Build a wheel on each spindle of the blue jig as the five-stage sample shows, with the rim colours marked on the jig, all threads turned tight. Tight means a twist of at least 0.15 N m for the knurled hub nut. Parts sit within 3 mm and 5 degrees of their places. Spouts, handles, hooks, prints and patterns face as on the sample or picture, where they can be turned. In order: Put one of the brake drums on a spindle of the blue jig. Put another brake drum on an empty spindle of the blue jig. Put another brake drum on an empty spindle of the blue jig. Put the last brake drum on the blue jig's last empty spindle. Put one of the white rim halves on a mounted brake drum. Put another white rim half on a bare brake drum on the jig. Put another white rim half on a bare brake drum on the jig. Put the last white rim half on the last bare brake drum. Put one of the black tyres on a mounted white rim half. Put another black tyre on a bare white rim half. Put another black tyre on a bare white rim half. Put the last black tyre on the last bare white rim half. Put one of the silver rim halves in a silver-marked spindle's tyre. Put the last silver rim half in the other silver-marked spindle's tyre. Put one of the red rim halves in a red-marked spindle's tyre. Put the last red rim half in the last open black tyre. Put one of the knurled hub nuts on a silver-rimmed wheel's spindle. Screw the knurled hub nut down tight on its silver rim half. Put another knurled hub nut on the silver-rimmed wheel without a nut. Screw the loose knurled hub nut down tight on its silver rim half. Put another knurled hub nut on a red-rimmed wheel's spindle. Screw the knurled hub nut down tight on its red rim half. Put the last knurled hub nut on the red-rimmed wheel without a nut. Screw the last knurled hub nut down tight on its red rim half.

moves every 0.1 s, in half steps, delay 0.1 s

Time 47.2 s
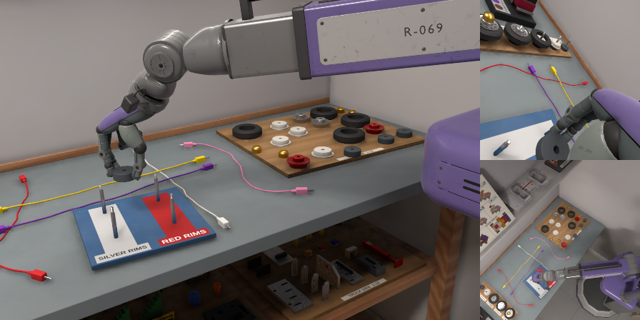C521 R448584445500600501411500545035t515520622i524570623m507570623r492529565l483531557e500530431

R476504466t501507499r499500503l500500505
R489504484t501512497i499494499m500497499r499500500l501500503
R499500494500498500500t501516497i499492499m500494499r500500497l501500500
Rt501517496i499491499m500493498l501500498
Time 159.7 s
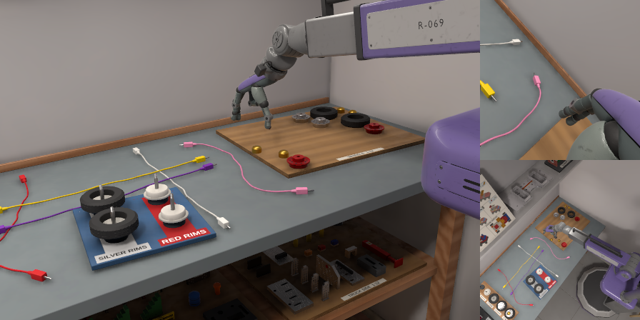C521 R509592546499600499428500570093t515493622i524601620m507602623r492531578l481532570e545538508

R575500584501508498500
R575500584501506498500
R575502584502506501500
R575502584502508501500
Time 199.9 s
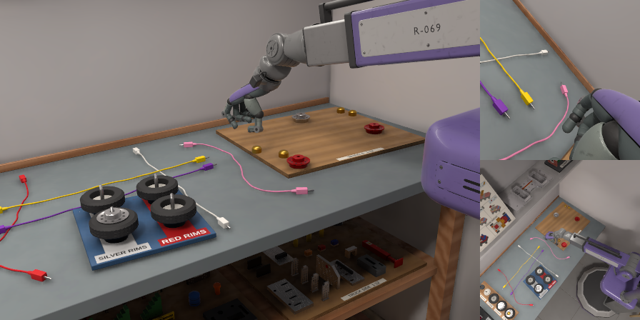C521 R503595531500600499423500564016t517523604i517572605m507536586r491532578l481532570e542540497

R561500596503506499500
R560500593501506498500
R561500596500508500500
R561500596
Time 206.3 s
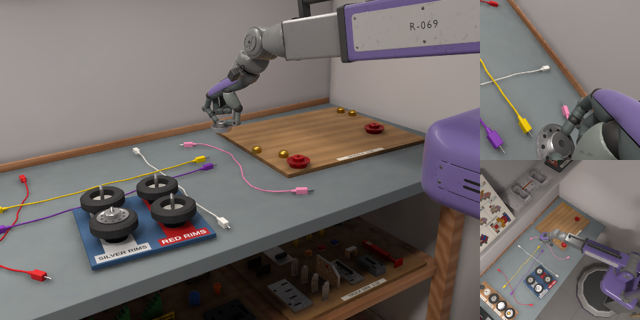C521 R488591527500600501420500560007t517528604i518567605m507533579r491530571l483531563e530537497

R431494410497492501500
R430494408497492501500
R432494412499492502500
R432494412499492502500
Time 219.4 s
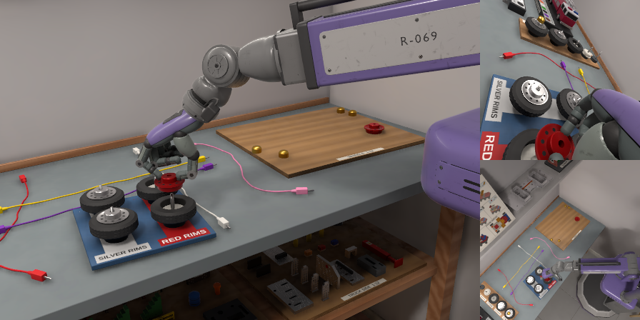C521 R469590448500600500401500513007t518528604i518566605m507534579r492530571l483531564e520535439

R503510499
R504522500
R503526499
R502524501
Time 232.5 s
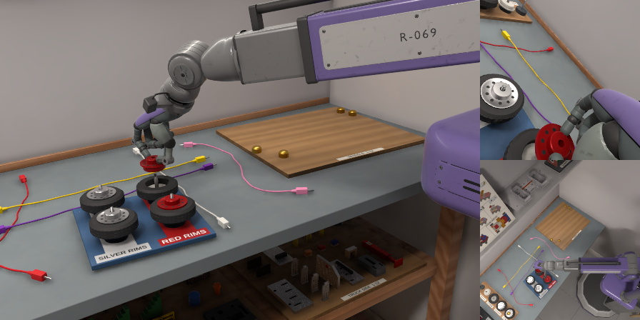C521 R458591472500600500425500566007t518528604i518567605m507533579r492530571l482531563e505536447

R504526500
R502524501
R502524501t500501500i500498499r500500499
R502524501t500501500i500499500
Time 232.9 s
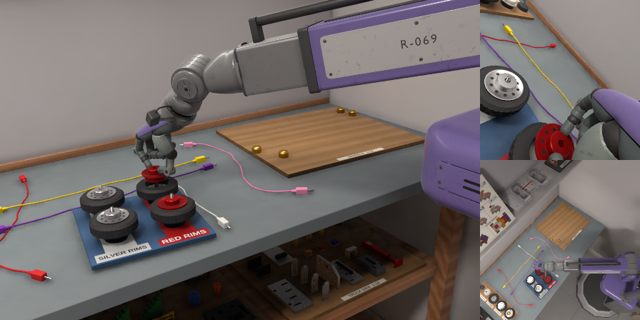C521 R458597472499600500425499566007t518527604i518567605m507533579r492530571l482531563e505541447

R502520501t500499500i500501500r499500500
R502510501r499500500
Ri500501500r500500499
R503498499t500499500i500501500r501500500
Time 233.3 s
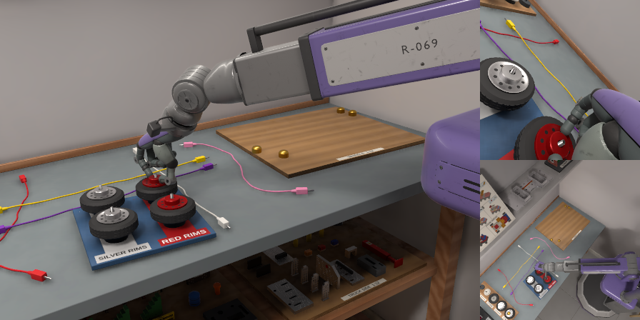C521 R458601472499600500425499566009t518527604i518568605m507533579r491530571l482531563e505545447

R503494499t499497500i499503500
Rt499496500i500503500
Rt499498500m500501503r499500502l500500502
Ri500502500m500502505r499501503
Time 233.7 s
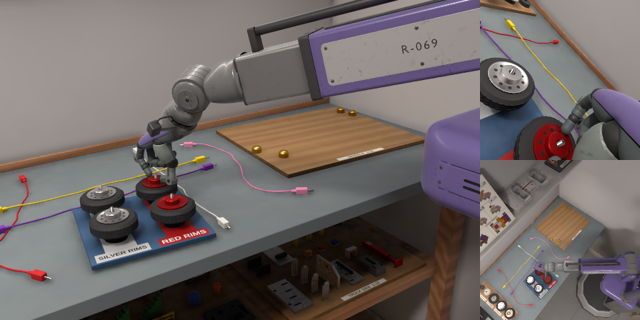C521 R458601472499600500425499566013t517524604i518571605m507533579r492530572l483531563e505544447

Ri499501500m500502506l500500502
R502494501m500502505r500501503l500501502
R502478501501500498500l500501502
R502458501r500500502l500501502
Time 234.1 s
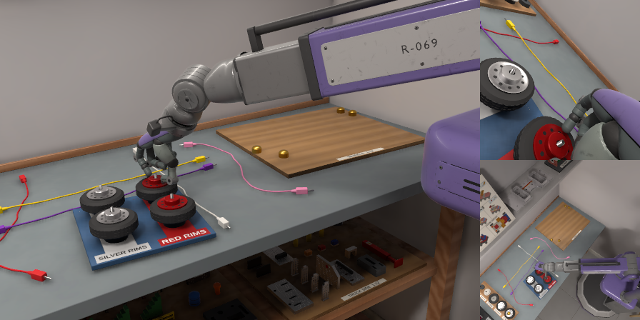C521 R458600472499600500425499566016t517523604i517572605m507535585r491531575l482531566e505544447

R500450500r500500502l500501504
R503456499498500499500l500500504
R503472499
hold
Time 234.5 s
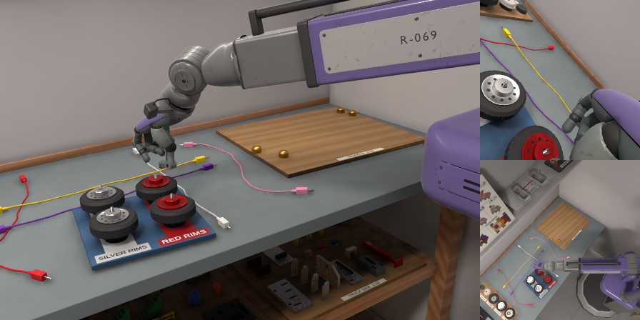C521 R458592472500600500425500566016t517523604i517572605m507536586r491531578l482532569e505537447

Rm499500501
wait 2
Rt501498503i500504505m500502504
Rt501490511i500513512m499514520
Rt500479516i502523513m499534532
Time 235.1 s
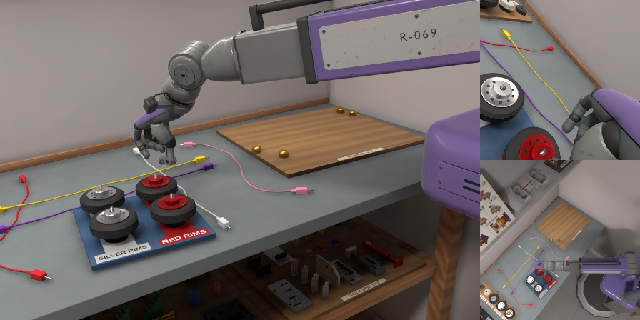C521 R459591472500600500425500566017t517522605i517573607m506536588r491531578l482532570e505536447

Rt498474512i504525507m500553529
Rt500479506i505514503m501549516
Rt499487502i505505501m501535504
Ri503503499m501518499
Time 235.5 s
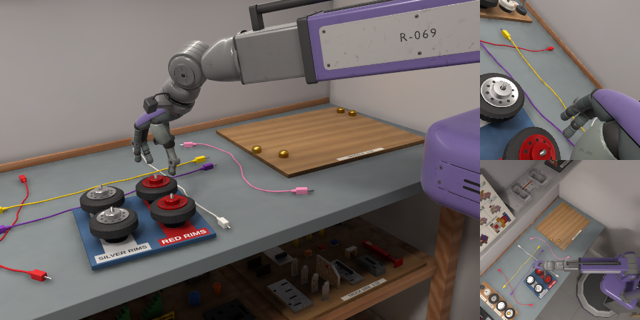C521 R459591472500600500425500566083t517496621i521600620m505588623r491531578l482532570e505536447

hold
R503496502500498500500t499502500i500499501m500499500
R510490513500494500500t499506500i500494502m500494500
R523484528500488500500t499509499i500491502m500490500
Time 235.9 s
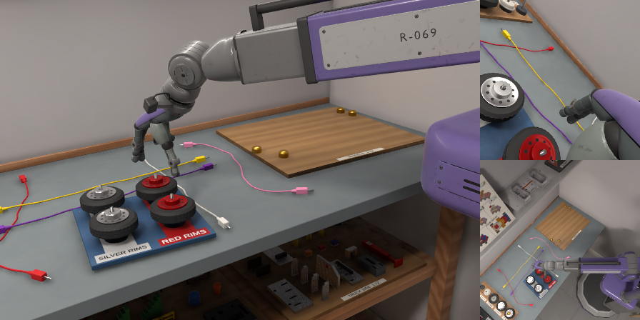C521 R459591472500600500425500566093t516491622i523603619m506604623r491531578l482532570e505536447

R540486550500478500500t500510500i500491503m500489500
R555492567500470500500t500510500i500491502m500489500
R566500580500466500500t500510500i500492501m500489500
R570504585500464500500t500510500i500491501m500489500
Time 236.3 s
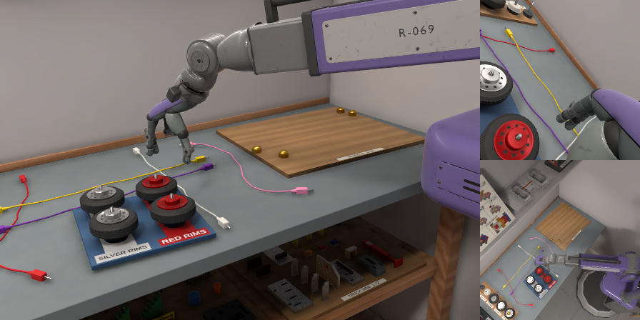C521 R466588481500600500416500555074t515502622i523591622m506591623r491531578l482532570e513534457

R569506587500462500500t500508500i500490500m500489500
R569506587502462501500t500507500i500489500m500490500
R570508588502462501500t500506500i500491500m500495500
R570508588500462500500t500506500i500497500m500495500
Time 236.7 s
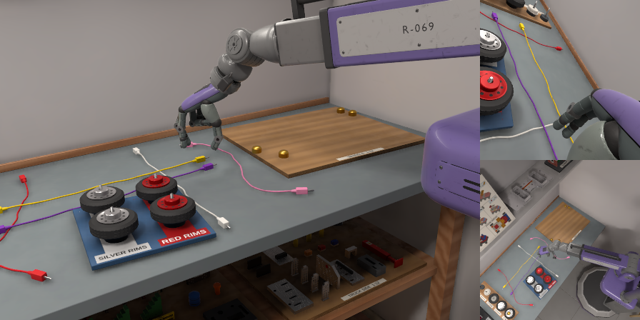C521 R480590499500600500405500531050t515513622i523579623m506577623r491531578l482532570e526535478

R570508585500462500500t500507500i500497500
R570508585500462500500t500498500i500496500r500500499
R570510588501462498500t500500499i500495499m500497499r500499496l501500497
R569514587501462498500t500499500i500499500m501500500r500500499l500501500
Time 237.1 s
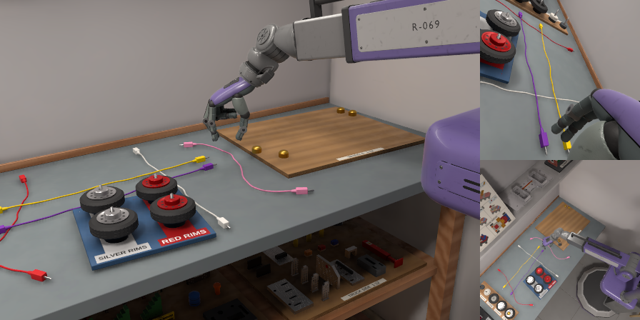C521 R494592517499600500400499504038t515520622i523573623m506573623r491531578l482532570e537537500

R564520579500466500500t500504500i500501500
R555526567500470500500t500503500i500501500m500499500l500500502
R539528547501480498500t500505499i500498500r500499497l501499498
R522528525501488498500t500502500i500501500m500501500r500500501l501500501
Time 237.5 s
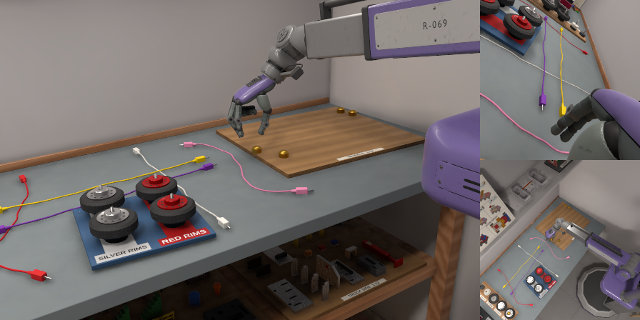C521 R507596533499600500402499479036t515521622i523571623m507572623r491531578l482533570e546542521

R509518508m500501500r500500501
hold
hold
hold
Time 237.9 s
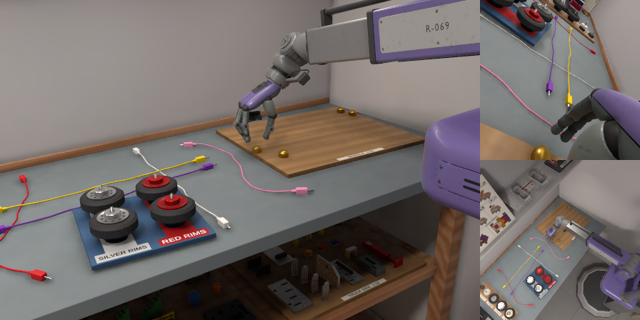C521 R510601537500600500404500474034t515523622i523572623m506572623r491531579l482532570e547545526

hold
hold
R501496498
hold
R501498498
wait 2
R501508498
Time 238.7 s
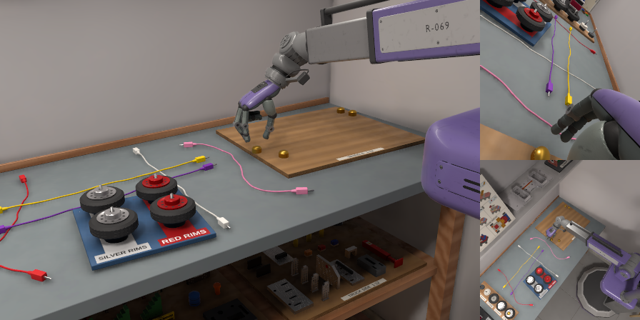C521 R510600537500600500403500474034t515523622i523572623m506572623r491531579l482532570e547545526

R502518497
R504526498
R503528499t500502500i500498500m500499500
R503524499t500505500i500495500m500495500
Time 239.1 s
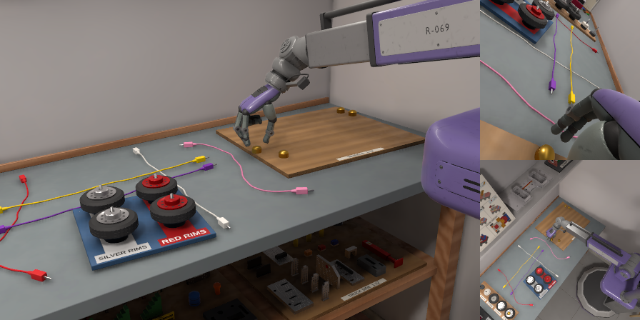C521 R510604536500600500404500474034t515523622i523572623m506572623r491531579l482532570e547548526

R501516498
R501508498t499505500i500495500m500495500
Rt499504500i500495500m500495500
Rt500504500i500495500m500496500
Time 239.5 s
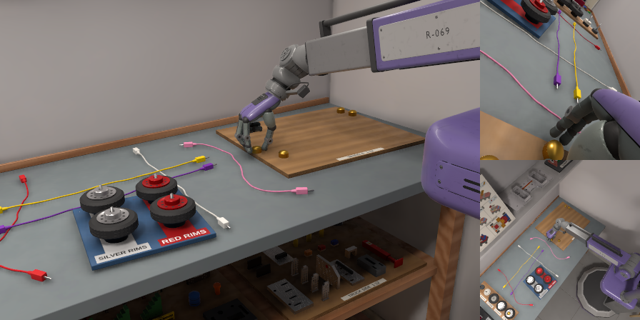C521 R510608536500600500403500474024t515528622i523567623m506567623r491531579l482532570e547551526

Rt500504499m500498500r500500499
Rt502516494i499492498m499493497r500499497l501500498
Rt503527488i498487496m499487494r500499496l501499496
R503496499t502521491i498489497m499489495r500499496l502499496
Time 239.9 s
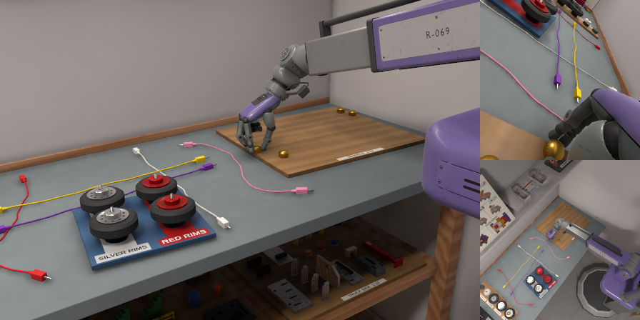C521 R510608536500600500403500474017t515531622i523563623m506564623r492531578l482532570e547551526

R501480498t501514495i499492498m500493497r500499496l502499496
R499460494500498500500m500492497r500499496l501499496
R489440479500492500500r500499496l501499496
R477430460500484500500t501513496i499492498m500493497r500499496l501499496
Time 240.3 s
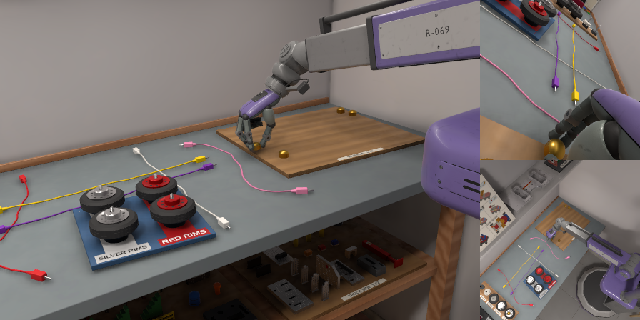C521 R510604536500600500404500473016t515532621i524563623m506564622r492530573l484531564e547548525

R463442438500476500500r500499496l501500497
R452460421499468502500t501515495i498491498m500492497r500499496l500500498
R444476412499464502500t501518493m500491496r500499496l500500498
R443486409500462500500r500500496l500501498
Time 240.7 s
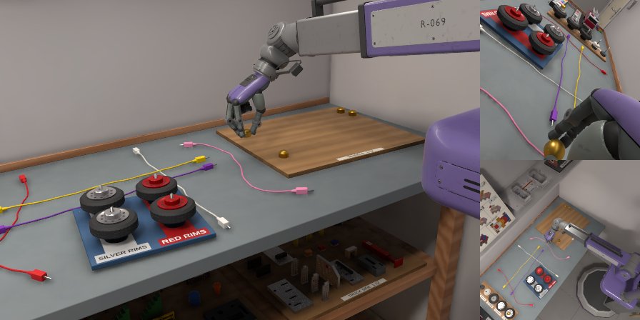C521 R504594527500600500408501461016t515531621i524562623m506563622r492528570l484530560e539539518

R443494409500462500500
R445494410497464501500t501516494m500492497r500500497l500501499
R444494407497464501500
R444492407499464502500t501515495i499492498r500500497
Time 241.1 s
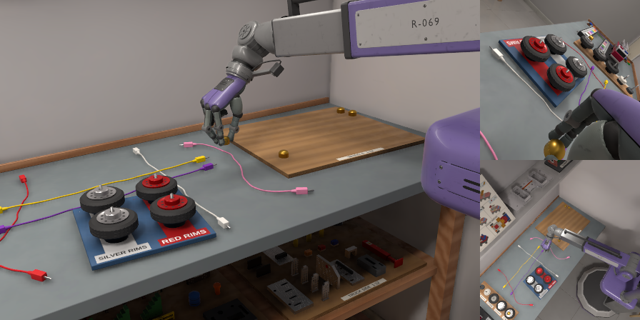C521 R490591506500600500424501435016t515532621i523562623m506563622r492528566l483531557e524537507

R445492410499462502500t501514495m500493497r500501498
R445492410500462500500i499493498
R445494410500464500500
R445494410497464501500i499492498m499492497
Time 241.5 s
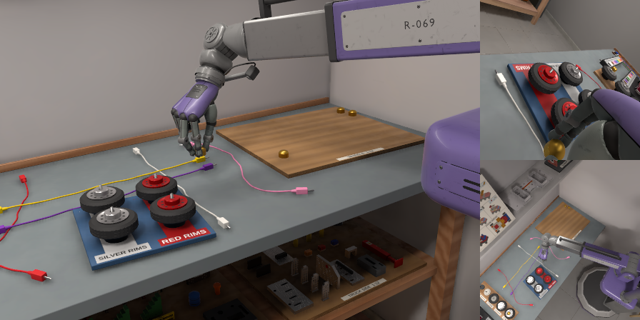C521 R478590486500600501444501417016t515531621i523562623m507564622r492529564l483531556e509536495

R443492409497464501500t502516494m499491497
R445492410499464502500t502518493i499491497m499490496
R445492410499462502500t502519493i498489497m500489496
R445492410499462502500
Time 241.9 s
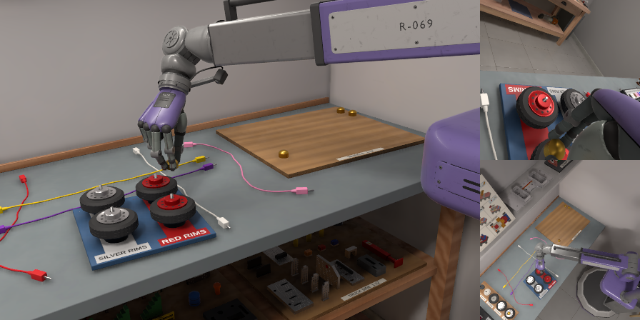C521 R466589468500600500467501406016t515532621i524562623m506563622r492529564l483531556e492535481

R443492409500464500500
R445494410498464499500
R450496418497466501500t502518494i499490498m499490496
R454498425499470502500t502517494i499491498
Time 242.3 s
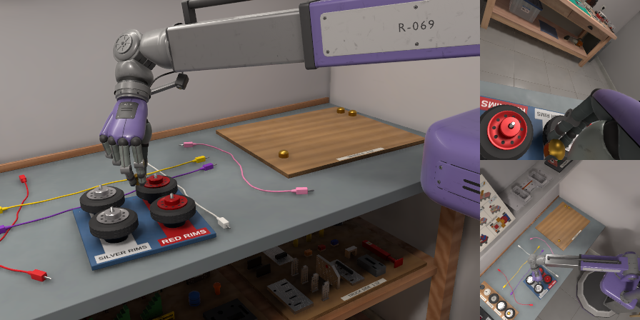C521 R453588449500600501494501400016t515532621i523562623m506563622r492529564l483531556e474534466

R468502445499478502500m500491496
R481506465500486500500t502514495i498493498m500493497
R492504483t501511497i499495499m500495498
Rt501506498i499498499m500497499
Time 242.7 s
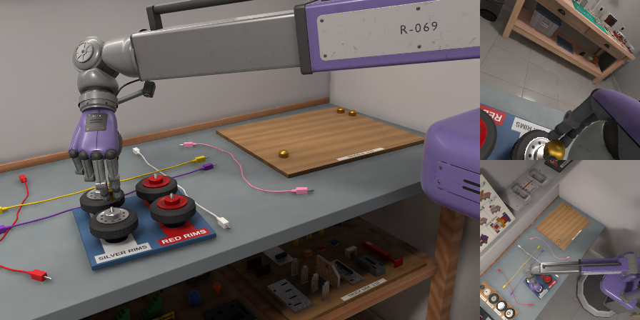C521 R446589436500600500511500401016t515531622i524561623m506563622r492529564l483531556e462535455

R503498499497500501500l501500502
Rt501506498r499501500l501500503
Rm500497499r499501501l500500504
Rt501508498l500500503
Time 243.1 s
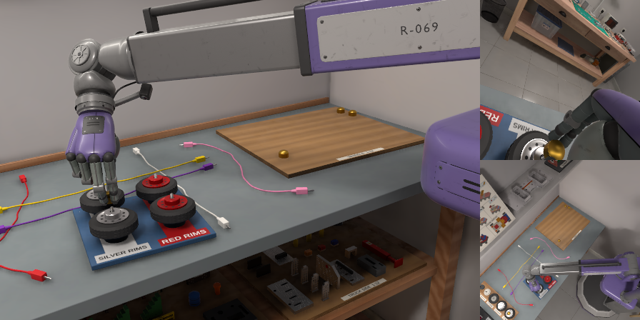C521 R445589436500600499512499401017t515530622i523562623m506563622r492529565l483531557e462536455

Rt501509498m500496499r500500498l501500501
Rl501500500
R503496502r500500497l501500499
Rt501508498
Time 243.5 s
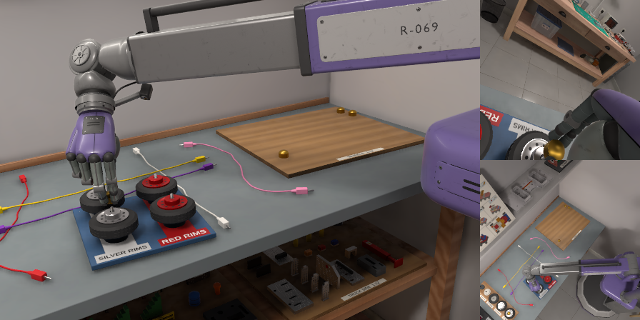C521 R445589436500600499512499401017t515530622i523562623m506563623r492529566l483531558e462536455

Rt501507498m500496498l501500501
Rt501506498m500497498r500500499
R503498499502500501500t501505499i500498500m500497499r499500500l501500503
R503502499r499500501
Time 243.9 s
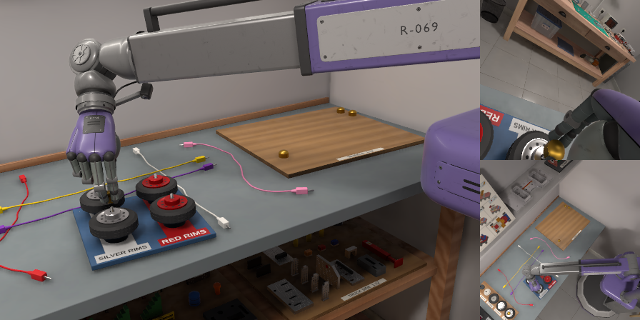C521 R445589436500600499512499401017t515530622i523562623m506563622r492529565l483531558e462536455

R502508501t501508498i500497499
R500512500r500500499
R500514500t500507498
R503514499t501508497i499496499m500496498r500500498
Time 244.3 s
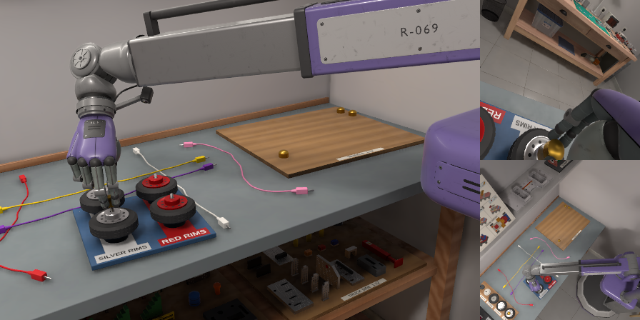C521 R445592436500600500512500401017t515530622i524562623m506564623r492529567l483531559e462537455

R502512501t501509497m500495498r500500497l500500499
R502506501t501510497i499495499r500500496
R503502499t501512496i499494498m499493497
Rt501513496i498493498l501500499
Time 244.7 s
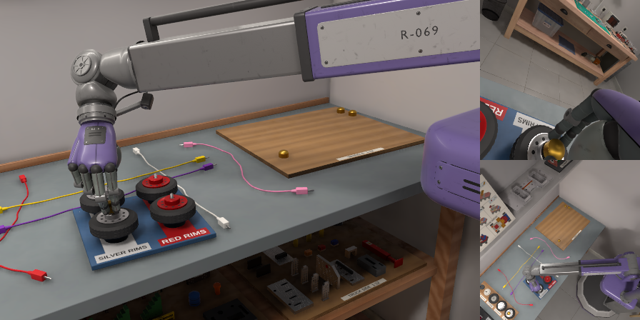C521 R445594436500600500512500401017t515531622i524562622m506563622r492529565l483531558e462540455

hold
Rt502517494i499492498m500492497
R502498501500512500500t502520492i499490498m500490496
R502498501500534500500t502521492
R503498499500562500500t502520492
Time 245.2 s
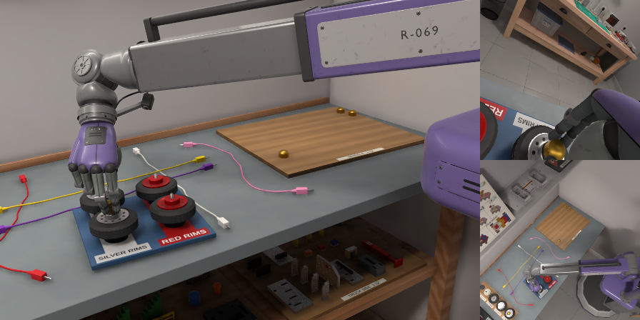C521 R445594436500600500509500400016t515531622i524562623m506563622r492529564l483531557e462540455

R503498499500586500500t502518493m500491496
R503498499500598500500t502515495i498493498m500493497
R503498499499604502500t502513496i498494499m500494498
R503500499501606503500t502511497i499495499
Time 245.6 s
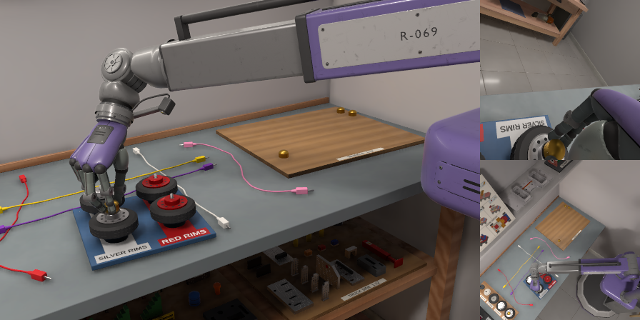C521 R445594436501600500455501411016t515531622i524561623m507563622r492529564l483531557e477539454

R501500498502606501500t502512496i499494498
R501500498502604501500t502511497
R503500499502606501500t502510497i499495499m499494498
R503500499502604501500t502514495i499493498m499493497
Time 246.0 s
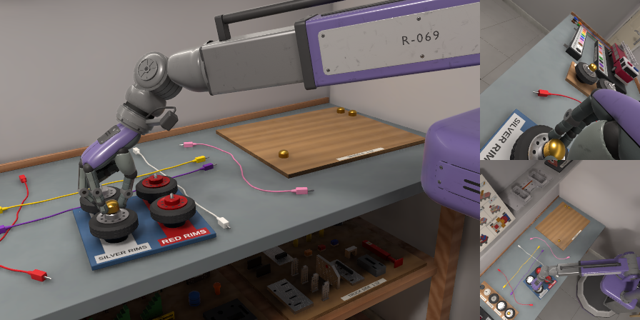C521 R445594436501600499406501466016t515531622i524562623m507563622r492529564l483531557e493539441

R501500498502602501500t502516495i498491498m500491497
R501500498502600501500t501515495
R500500500503604499500t501516495i498490498m500491497
R502500501503604499500t501515495i499491498m499491497
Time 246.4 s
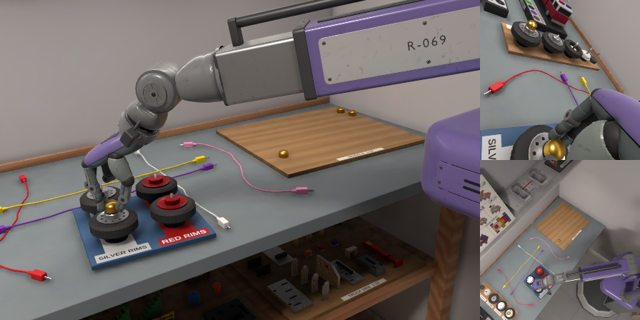C521 R445594436500600499408501538016t515532622i523562623m507563622r492529564l483531557e496539424

R502500501503606499500t501513496i499492498m499493497
R502500501503606499500t501510497i499494499m500495498
R502500501501606498500t501508498i499496499m500496499
R502500501501608498500t501507498m500497499
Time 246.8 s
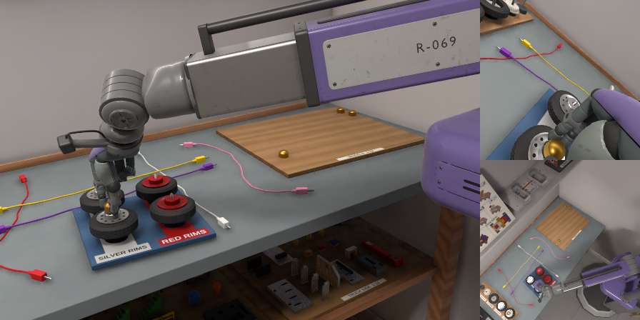C521 R445594436499600499450501586016t515531622i524562623m506563622r492529564l483531557e485539411

R502500501502608497500t501506498i499497499l501500501
R502500501500606496500l501500502
R503500499499606497500i499498499r499500500l501500503
R503500499499596497500t500503500i500499500m500499500l500500501
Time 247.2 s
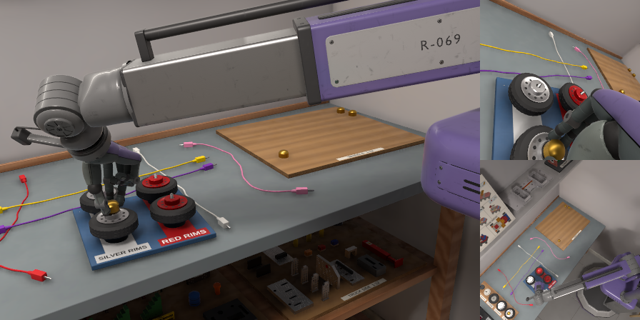C521 R445594436499600500533501594017t515530622i523562623m506563622r492529564l483531557e465539408

R503498499500578496500t500501500i500499500m500499500r500500499l500500499
R503498499499554497500t500499500i501500500m500501500
R502500501499526497500i500501500
Rt500499500m500501500
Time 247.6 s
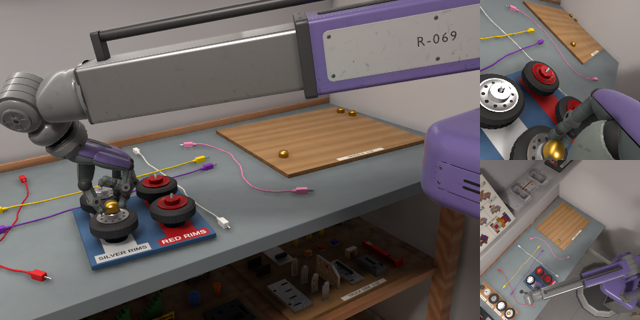C521 R445594436499600500578500562019t515529622i524562623m506564623r492529564l483531557e451540414

Rt500499500i499502500m500502500
Rt500495500i500504500m500505500
Rt500496500i500506500r500500505l500501504
R503496499t500498500r499501510l500500505
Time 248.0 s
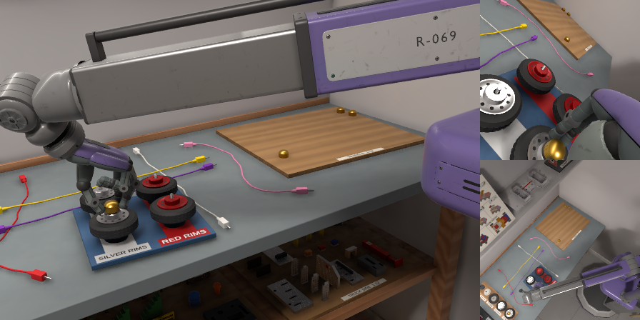C521 R445594436500600500580500560024t515527622i523565623m506567623r492529564l483531556e450540415

Rl500501509
R503498499500490500500t500501500r499502507
R503498499500470500500r500501505l499501507
R503498499499442502500r500501503l500501502
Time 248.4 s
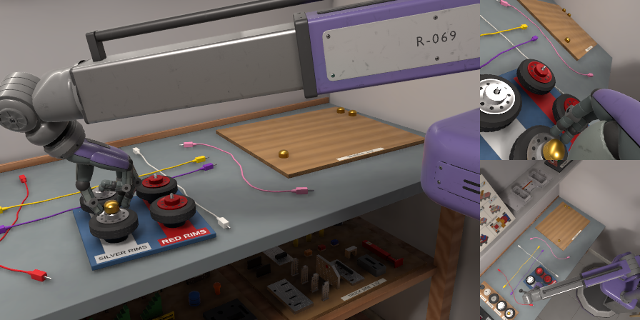C521 R445594436500600500579500562029t515525622i524570623m506569623r491530574l482532565e450540414

R502498501499416502500l500501504
R502498501500402500500
R503498499502396501500
R503498499501394503500
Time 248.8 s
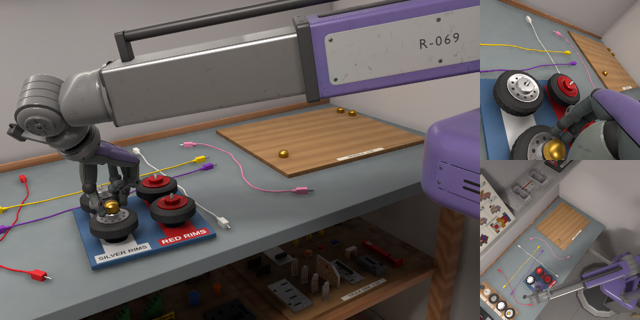C521 R445594436501600499536500593029t515525622i524570623m506569623r491531578l482532569e463540408

R503498499501392503500
R502498501501392503500
R502498501499394502500
R502498501499394502500
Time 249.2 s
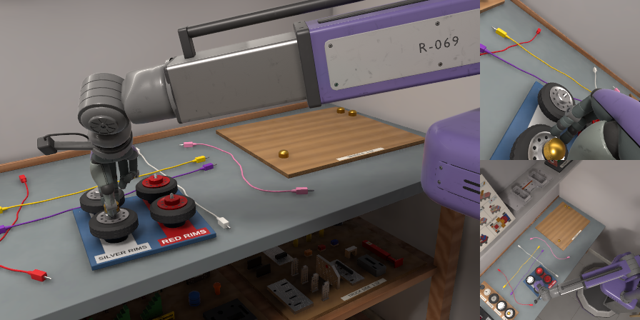C521 R445595436501600500462500592029t515525622i524570623m506569623r491531578l482532570e483539410

R503496499499392502500
R503496502498396503500
R502496504498398503500
R501498503498398503500
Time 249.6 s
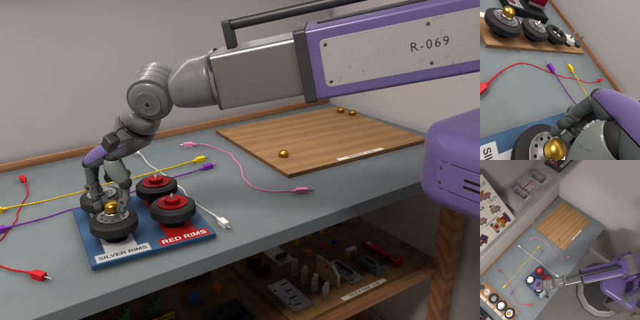C521 R445594436502600500409502541029t515525622i524570623m506569623r491531578l482532570e495539423

R500498500498396503500
R502496501498394503500
R502496501497394501500
R502496501497394501500
